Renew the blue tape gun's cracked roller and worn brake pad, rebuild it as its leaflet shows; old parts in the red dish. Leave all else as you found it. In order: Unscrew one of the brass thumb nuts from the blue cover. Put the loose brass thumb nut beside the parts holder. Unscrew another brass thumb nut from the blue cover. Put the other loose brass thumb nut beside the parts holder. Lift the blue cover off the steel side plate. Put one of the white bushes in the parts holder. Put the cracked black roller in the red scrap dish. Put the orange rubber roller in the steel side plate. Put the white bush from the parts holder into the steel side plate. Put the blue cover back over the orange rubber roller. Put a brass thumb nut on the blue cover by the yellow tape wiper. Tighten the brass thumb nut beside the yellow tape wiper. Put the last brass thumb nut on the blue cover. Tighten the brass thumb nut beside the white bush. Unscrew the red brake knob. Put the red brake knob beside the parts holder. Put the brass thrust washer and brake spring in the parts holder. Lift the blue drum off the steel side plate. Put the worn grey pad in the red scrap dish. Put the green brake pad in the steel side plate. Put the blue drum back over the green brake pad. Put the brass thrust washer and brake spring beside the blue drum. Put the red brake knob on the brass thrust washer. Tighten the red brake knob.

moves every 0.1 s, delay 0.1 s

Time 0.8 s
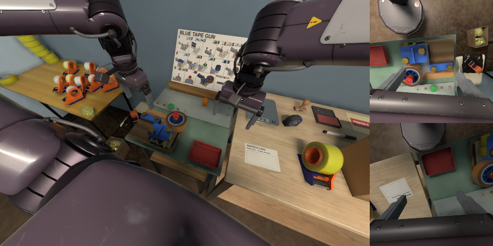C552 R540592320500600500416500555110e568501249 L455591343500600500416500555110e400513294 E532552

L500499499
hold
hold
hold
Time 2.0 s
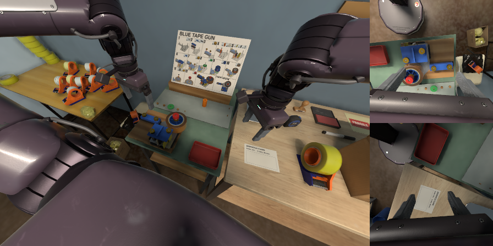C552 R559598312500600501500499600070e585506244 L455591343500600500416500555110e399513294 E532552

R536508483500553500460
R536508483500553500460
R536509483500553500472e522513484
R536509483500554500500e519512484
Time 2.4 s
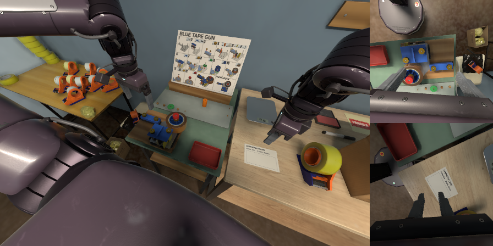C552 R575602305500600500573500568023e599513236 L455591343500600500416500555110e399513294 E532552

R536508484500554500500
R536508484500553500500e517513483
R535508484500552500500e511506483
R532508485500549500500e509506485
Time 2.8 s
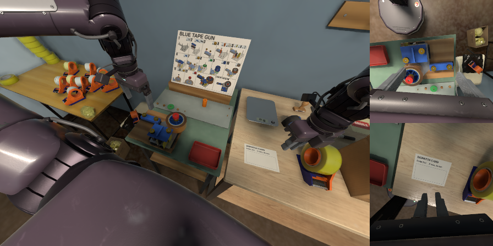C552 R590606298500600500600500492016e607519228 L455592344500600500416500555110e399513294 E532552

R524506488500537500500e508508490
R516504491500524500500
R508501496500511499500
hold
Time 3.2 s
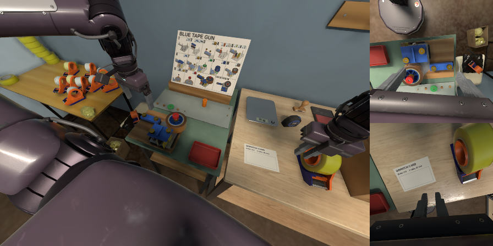C552 R600608294499600501584501446016e611521222 L454591344500600500416500555110e399513294 E532552

R499499499500500500500
hold
hold
hold
L500500498500501499500
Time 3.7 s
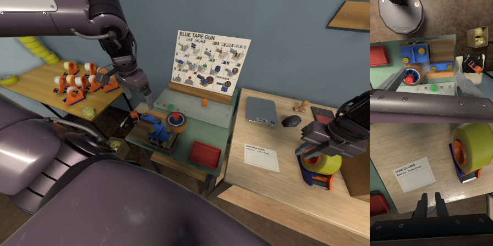C552 R600608294500600501584501445016e611522221 L455592344500600500416500555110e399513294 E532552

L500502498500503497500
L501503497500505496500
L502504496499506495500
L504506495499508494500e491515503
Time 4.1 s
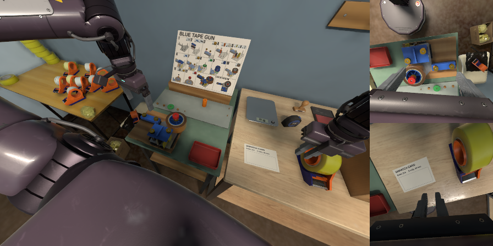C552 R600608294500600501584501445016e611522221 L455593343504600499420504559110e397515293 E532552

L506507495499510493500e489520505
L508508494499511491500e489521504
L511509493499513490500e489523504
L515510492500516489500e490526506
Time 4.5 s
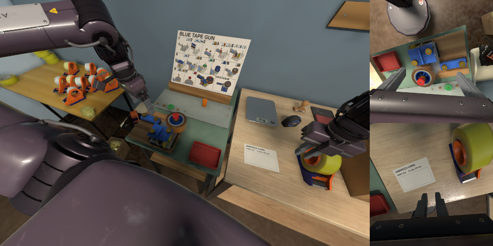C552 R600608294500600501584501445016e611522221 L458597341516599495431515571110e392523293 E532552

L519510491501518488500e491529508
L524509490502520488500e493530511
L528509489503523487500e496532514
L532508487504525486500e500534517
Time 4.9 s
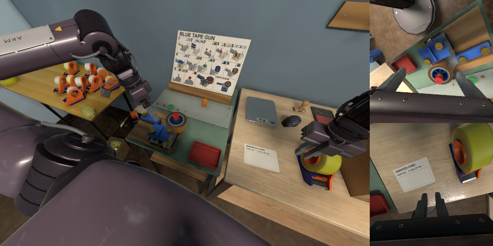C552 R600608294500600501584501445016e611522221 L468601338532594489459524588110e388535296 E532552

L536505484505527486500e502534520
L539503482506529486500e507532524
L542501480508531485500e511530526
L543499477510533486500
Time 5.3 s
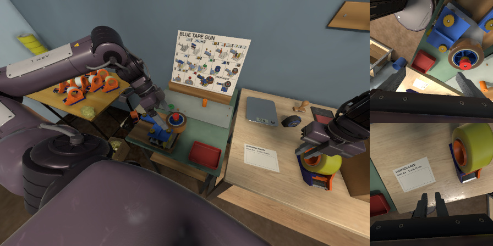C552 R600608294500600501584500445016e611522221 L484604331545587479505521598110e389549304 E532552

L542497474511534487500
Re500501502 L540497472512535487500e523515530
L537495471514536487500e525508529
L535494469516538488500e530503531
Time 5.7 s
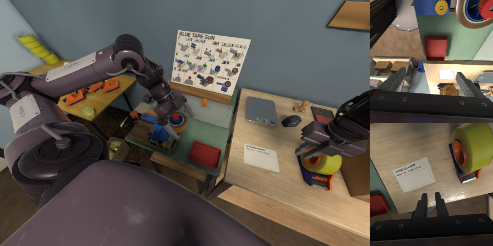C552 R600608294500600501584501445016e611522221 L501603320549582469556499583110e397559316 E532552

L530497468516537490500e532497530
L525497470516536492500e534490527
L520499472516536493500e534484524
L514502475517535495500e533481521
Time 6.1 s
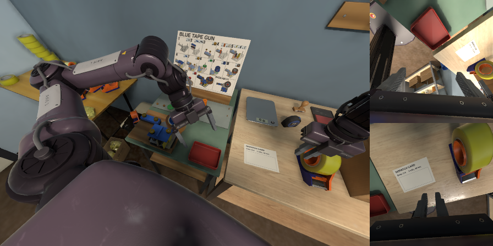C552 R600609294500600500584500445016e611521221 L514602306540584462590473535110e410557328 E532552

L509503478517533496500e533476515
L504505482516532498500e530473512
L500506486516530499500e529471507
L498508491516528500500e526471504
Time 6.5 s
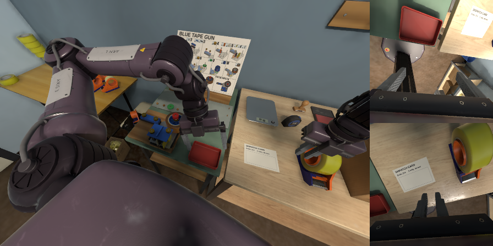C552 R600608294500600501584501445016e611522221 L517604298526591467592466479110e425547335 E532552

L495508496515526502500e524470501
L493507499513523503500e522471498
L492506502512521503500e520473495
L491506505512519504500e517474494
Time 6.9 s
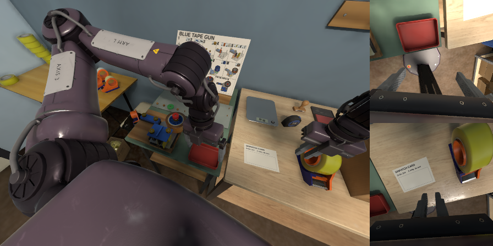C552 R600608294500600501584501445016e611522221 L515607297513597481576478440110e435533335 E532552

L491505506510516504500e515477493
L492503507509514504500e513480493
L492502507508511504500e511482493
L493501506506509503500e509486493
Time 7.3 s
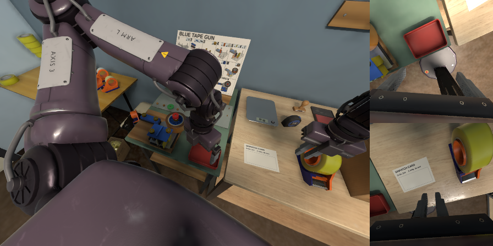C552 R600608294500600501584501445016e611522221 L512609300504600494560493420110e441523332 E532552

L494501505505507502500e506489495
L496500503503504502500e505493497
L497500501501502501500
hold
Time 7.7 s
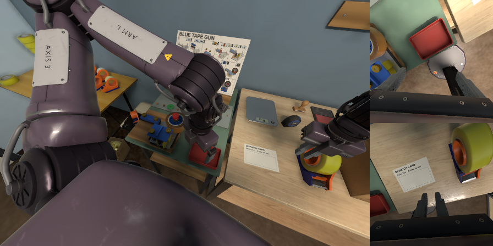C552 R600608294500600501584501445016e611522221 L510610302500600499553499415110e444518330 E532552

L499499500501500500500
hold
hold
hold
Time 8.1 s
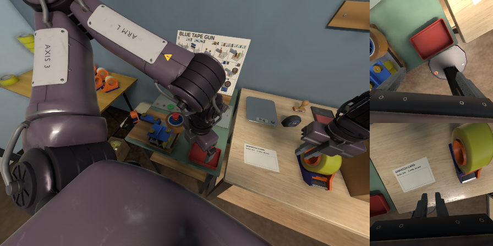C552 R600608294500600501584501445016e611522221 L510610303500600500553500415110e444517329 E532552

hold
L499500498
hold
L499499498
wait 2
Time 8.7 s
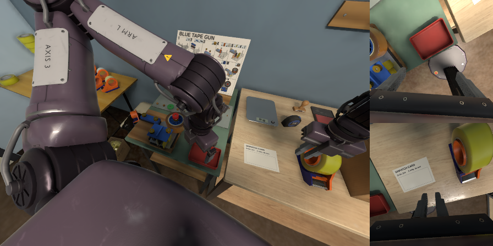C552 R600608294500600501584501445016e611522221 L509610302500600500553500415110e444517329 E532552

hold
B501504502
B503514509
B506528517
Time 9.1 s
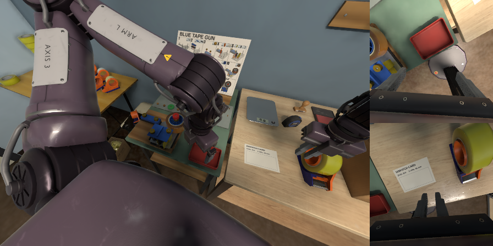C552 R599608294499600501584501445016e610522221 L509610303500600501553501415110e444517330 E532552

B509541524
R493498505499500499500 B510550530
R496499502 B511555533
R499499498 L498499499 B511555533
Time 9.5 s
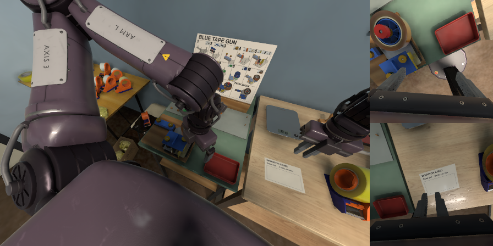C552 R599608294500600500584500445016e612521219 L509610303500600500553500415110e446518328 E532552

B510550531
B508543527
B507533520
B504520512
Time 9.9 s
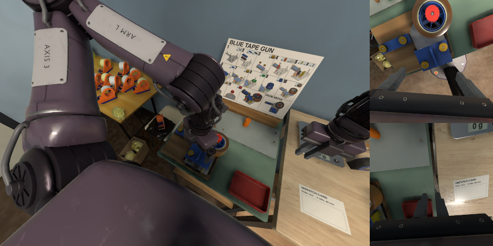C553 R600608293500600500584500445016e613522218 L510610302500600500553500415110e447517327 E532552

hold
hold
hold
hold
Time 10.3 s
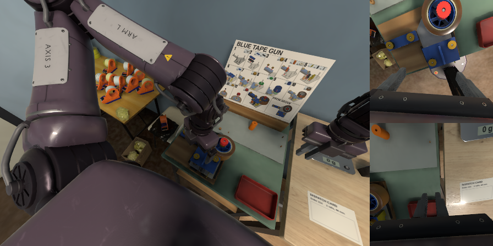C552 R600608293500600500584500445016e611522221 L510610302500600500552500415110e444517329 E532552

hold
hold
L498500500
hold
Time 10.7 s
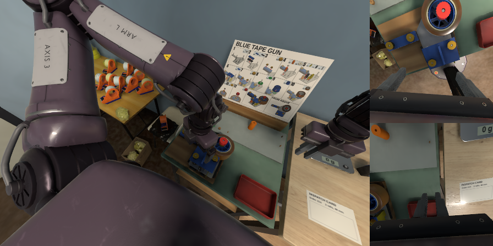C553 R600608294500600500584500445016e611522221 L509610302500600500553500415110e444517329 E532552

hold
E496500
E476501
E446501
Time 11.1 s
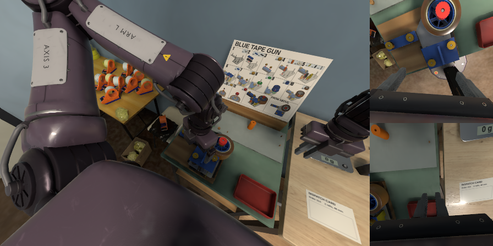C552 R599608295500600500584500446016e611522223 L509610302500600500554500416110e443517329 E532552

E419502
E409502
E421502
E450501
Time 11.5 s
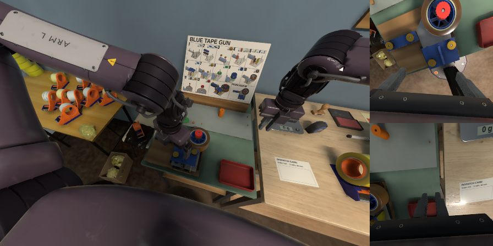C553 R573608324500600500597500476016e608522260 L485610302500600500578500437110e415517306 E513552

hold
hold
hold
hold
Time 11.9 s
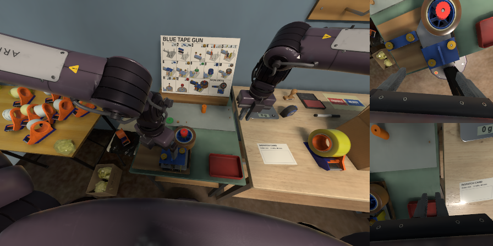C553 R561608333500600500599500489016e603521273 L477610300500600500585500448110e406517295 E506553

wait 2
L500505499500500500460
L501511499500500500460
L502519499500500500460
L502525498500500500460
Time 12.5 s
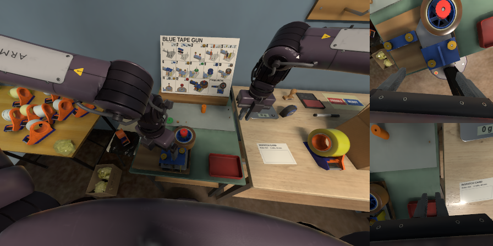C553 R561608333500600500599500489016e603521274 L477612300500600500585500448106e407518296 E506553

L501521498500500500460
L500514499501500500460
L499506499501500500469
L499501498
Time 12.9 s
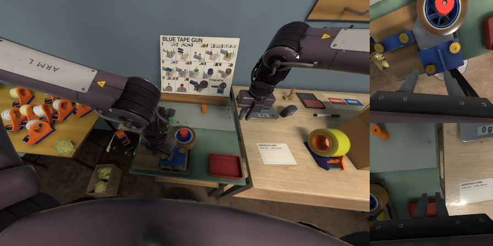C553 R561608333500600500599500489016e603521273 L478621300500600500585501448048e410522300 E506553

hold
hold
L500507499
L499514499
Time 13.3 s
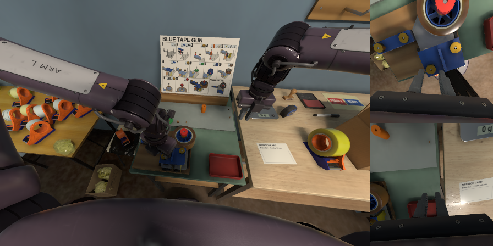C553 R561608333500600500599500489016e603521273 L477622300500600500585501448031e410523301 E506553

L499516499
L500514499500500499500e503506505
L500508499
hold
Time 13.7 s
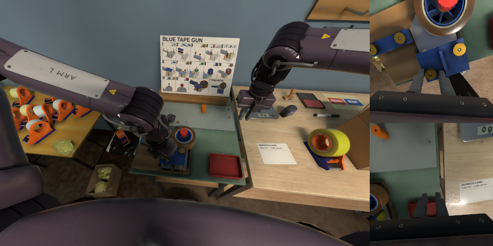C553 R561608333500600500599500489016e603521273 L477628300500600500585500448031e411526303 E506553

hold
L499500499500500500483
hold
hold
L500499499
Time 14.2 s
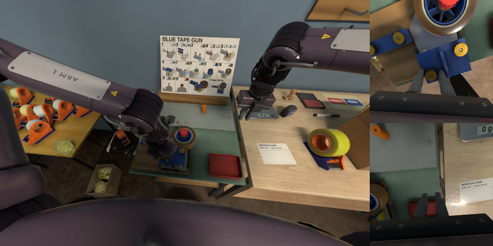C553 R561608333500600500599500489016e603521273 L477629300500600500585500448031e411526304 E506553

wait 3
L500499499500500500490
hold
hold
L500499499500478500500
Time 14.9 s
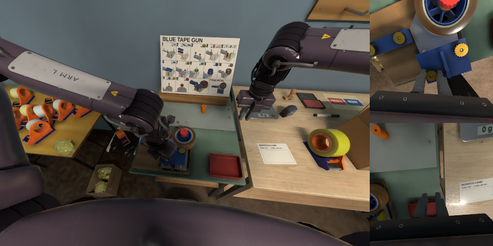C553 R561608333500600500599500489016e604521273 L477629300500600500585500448022e412526304 E506553

L500499499500456500500
L500499499500448500500e498506502
L500499499500448500500
L501499499500448500500
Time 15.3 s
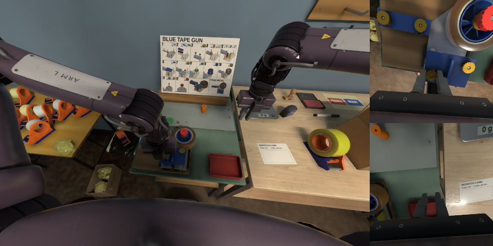C553 R561608333500600500599500489016e604521273 L477629300500600500600500508022e411528304 E506553

L501499499500448500500e498505502
L500499499500448500500
L501499499500448500500
L501499499500447500500e498505502
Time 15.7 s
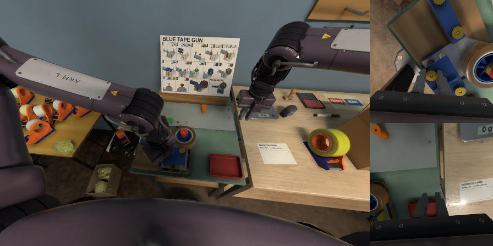C553 R561608333500600500599500489016e604521273 L477629300500600500564500577022e410531305 E506553

L501499499500447500500
L501499499500448500500
L501499499500448500500e498505501
L501499499500448500500e501496499
